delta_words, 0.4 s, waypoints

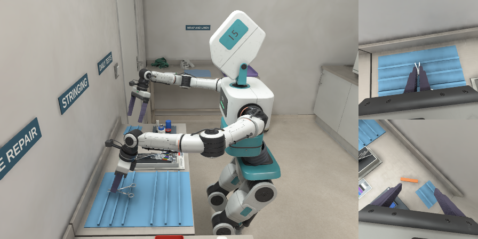R -264 653 1404, -27 93 -23, -63 0 77, 112. L -273 732 866, -39 92 -1, -2 0 100, 8. Base. Camera 778, 0 43 90, 100 0 0

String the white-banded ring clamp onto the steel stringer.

R right 0 L right 29 up 68 away 40 tipaway 0 close 8 B500500500
